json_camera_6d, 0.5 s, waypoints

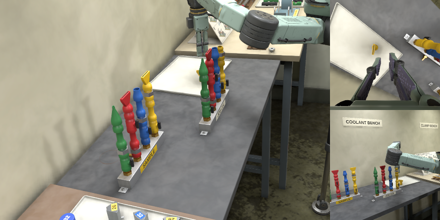R 144 -237 1506, 12 86 50, 18 48 -86, 22. Base. Camera 717, -12 -86 -50
{"arm": {"position": [0.144, -0.237, 1.506], "rotation": [0.977, -0.191, 0.095, 0.177, 0.478, -0.860], "gripper": 0.022}, "base": [0.000, 0.000, 0.000]}

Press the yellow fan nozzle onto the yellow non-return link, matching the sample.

{"arm": {"position": [0.150, -0.205, 1.581], "rotation": [0.993, -0.094, -0.070, -0.013, 0.510, -0.860], "gripper": 0.022}, "base": [0.000, 0.000, 0.000]}
